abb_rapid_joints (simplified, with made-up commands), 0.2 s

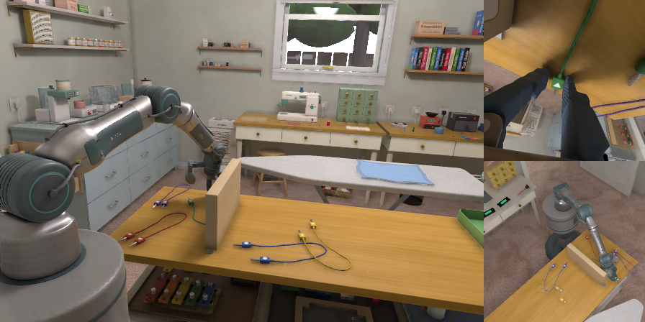R joints 42 66 64 28 32 -58, 661 -476 797, 42 -4 -91, 9 100 0, 28. Torso joints 184. Base. Camera -684 -257 1382, 92 -24 -30, -24 -97 4
MoveAbsJ [41.6,66.4,63.7,28.1,32.3,-58.1], v10, fine, tool0;
g_MoveTo 27.8;
Set_torso [184.0];
Set_base [0.0,0.0,0.0];

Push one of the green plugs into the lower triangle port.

MoveAbsJ [41.6,66.4,63.6,28.0,32.5,-58.0], v10, fine, tool0;
g_MoveTo 0.0;
Set_base [0.1,0.2,0.0];
